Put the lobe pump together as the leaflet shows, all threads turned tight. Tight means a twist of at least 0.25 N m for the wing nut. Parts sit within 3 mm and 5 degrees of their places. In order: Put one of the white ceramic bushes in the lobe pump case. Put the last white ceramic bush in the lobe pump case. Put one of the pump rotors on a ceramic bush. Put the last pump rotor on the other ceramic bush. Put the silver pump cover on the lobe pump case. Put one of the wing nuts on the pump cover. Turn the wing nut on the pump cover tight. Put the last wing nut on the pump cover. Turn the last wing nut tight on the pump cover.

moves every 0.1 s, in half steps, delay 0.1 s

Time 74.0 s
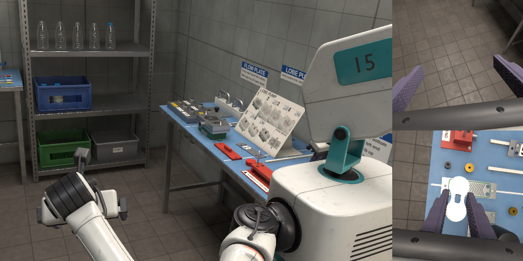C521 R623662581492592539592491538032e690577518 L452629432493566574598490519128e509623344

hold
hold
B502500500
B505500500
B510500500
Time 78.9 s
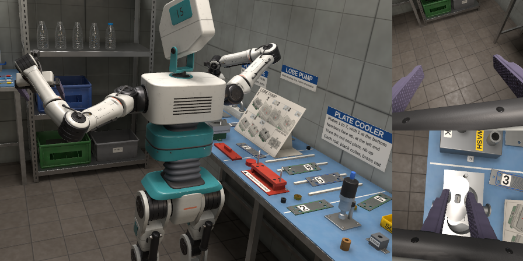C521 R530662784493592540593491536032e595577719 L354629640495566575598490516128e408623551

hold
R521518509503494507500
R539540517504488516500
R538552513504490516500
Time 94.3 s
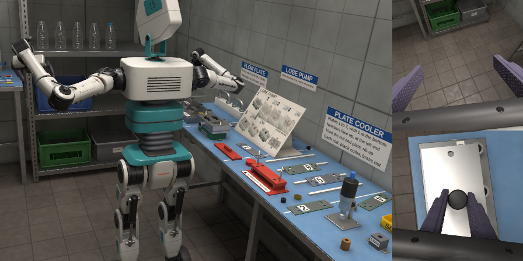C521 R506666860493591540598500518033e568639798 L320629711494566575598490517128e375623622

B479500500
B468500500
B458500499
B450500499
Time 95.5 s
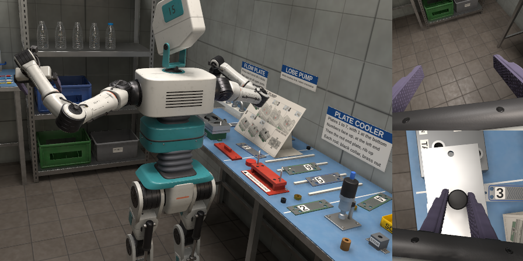C521 R534666804493591540598500518033e595639742 L346628656494566575598490516128e401623567

B456500500
B465500499
B475500499
B486500500
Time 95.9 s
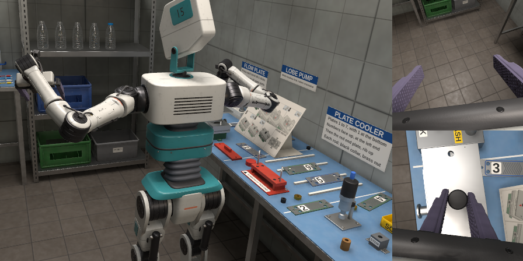C521 R543666784493591540598500518033e605639721 L355628637494566575598490516128e411623547

hold
hold
hold
hold
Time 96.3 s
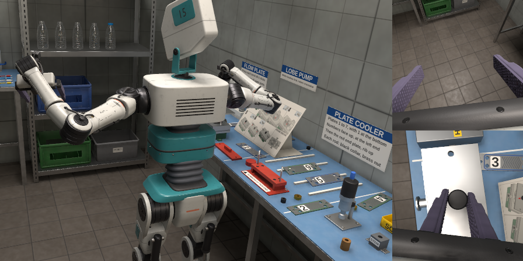C521 R544666783493592540598500518033e605639720 L356629636495566575598490516128e411623546

hold
hold
hold
R493492477e512486493
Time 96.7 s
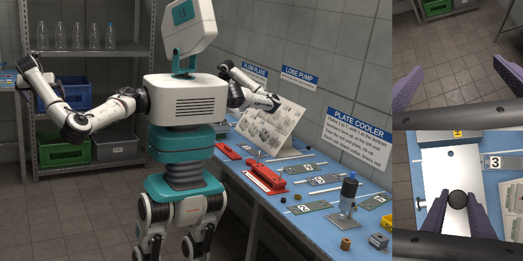C521 R544666783493591540598500518033e605639720 L356629635495566575598490516128e411623546

R486492454501500502500e524476484
R480494439e524474484
R479500437501498502500e519482484
R484512448
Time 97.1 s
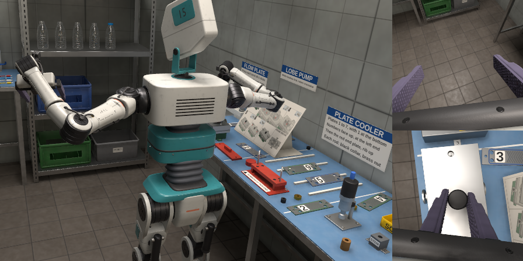C521 R541667773492591540598501518033e609635717 L356629635494566575598490516128e411623546

R491522467501500502500
R496524484
R500518494
R499508496
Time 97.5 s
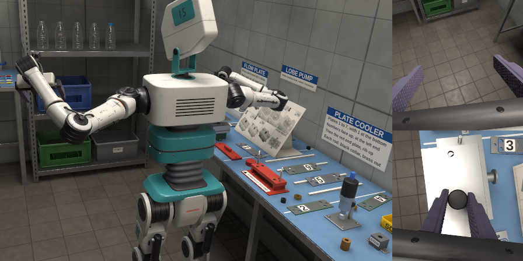C521 R539673767491591540598502518033e612633714 L356629635495566575598490516128e411623546

hold
hold
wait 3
R502490499
R503490501
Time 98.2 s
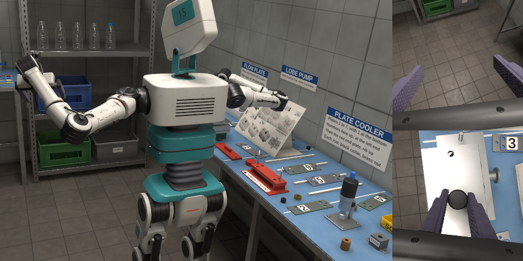C521 R539674767491591540598502518033e612633714 L356629635495566575598490516128e411623546

hold
hold
hold
R499492509
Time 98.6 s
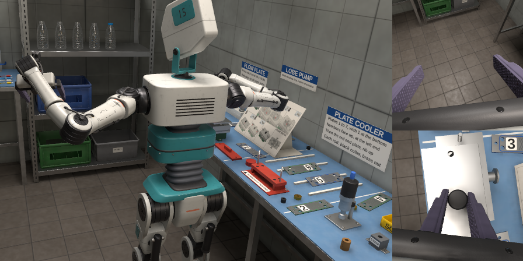C521 R539674768491591540598502518033e612633714 L356629635495566575598490516128e411623546

R502492521
R502492532501500497500
R503492533
R501492534
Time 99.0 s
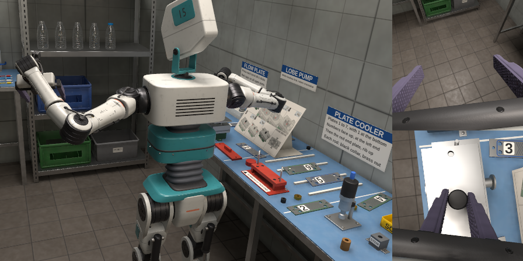C521 R539674774492591540598500518033e609637717 L356629635495566575598490516128e411623546

R502492532499502498500
R501492523
R500490517
R501490508
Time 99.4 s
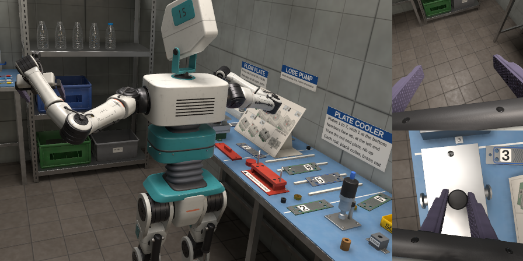C521 R540674780494592539599500517033e605640720 L356629635495566575598490516128e411623546

hold
R499494496
R499498496
R501500497
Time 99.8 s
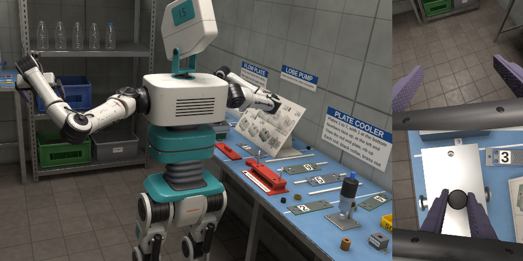C521 R540675781493592539599500517033e605640719 L356629635495566575598490516128e411623546

R501500497
R501498497
R499496498
R499498498
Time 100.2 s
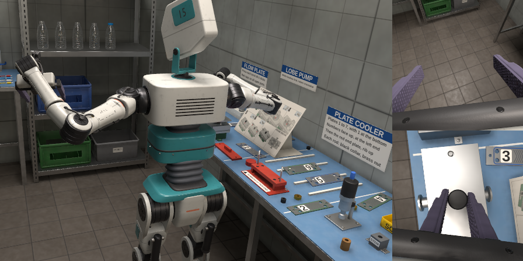C521 R540677781493592539599500517033e606640719 L356629635495566575598490516128e411623546

R499500496
hold
hold
R499486492500500500500
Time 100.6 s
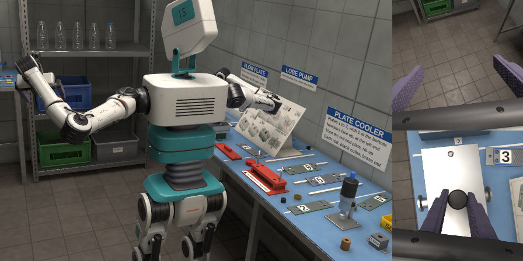C521 R540677781494592540599499517033e606640719 L356629635495566575598490516128e411623546

R498474484
R498472473503500501500
R497480460
R497488454
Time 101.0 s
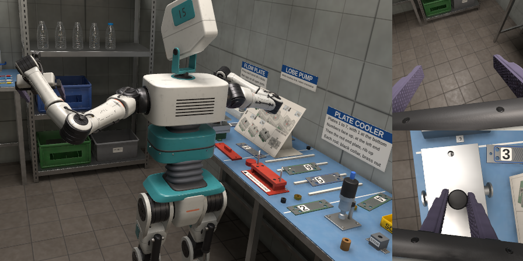C521 R539674775493591540599500517033e608638718 L356629635495566575598490516128e411623546

R495490457
R496490463
R497492471
R500490483
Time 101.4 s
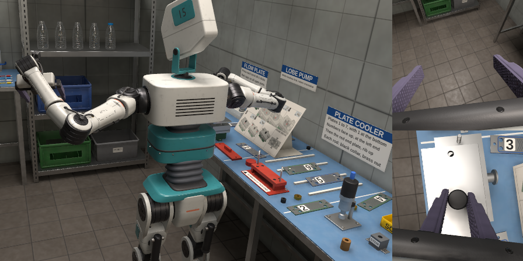C521 R539674767493591540599500517033e610636715 L356629635495566575598490516128e411623546

hold
R499492498
hold
R500492500
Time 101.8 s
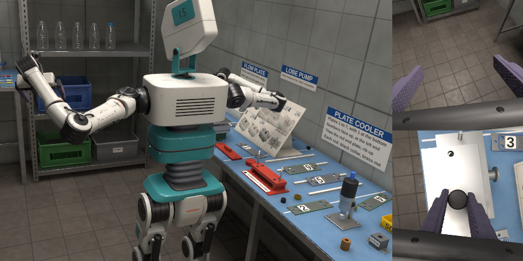C521 R539674767493592540598500517033e610635715 L356629635495566575598490516128e411623546

R501492508
R502492521
R504494531
R504494537
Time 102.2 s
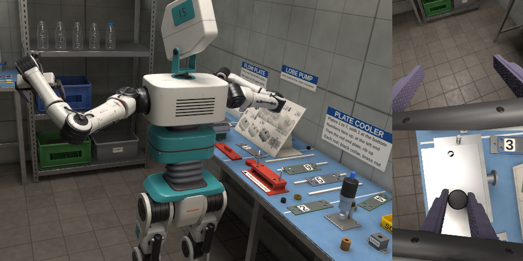C521 R539674771493592539598500517033e609637716 L356629635495566575598490516128e411623546

R503494535
R504492531500500500500
R503492525
R503492518
